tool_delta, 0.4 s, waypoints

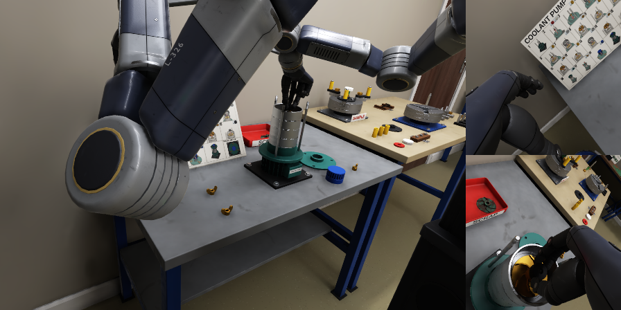R 197 247 906, 0 100 1, 63 -1 78, 18, tips 15 29 124, 23 62 125, 6 62 125, -10 43 56, -22 42 51. L -160 154 590, 0 100 0, 41 0 -91, 96, tips 15 12 123, 21 -106 124, 4 -106 125, -13 -107 122, -28 -104 102. Base. Camera 491, 4 43 90, 100 -8 0

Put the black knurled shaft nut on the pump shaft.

R501499501500500505506t500497500i500504500m500504500r500500500l501499501 L498499501500500500500 B500500500
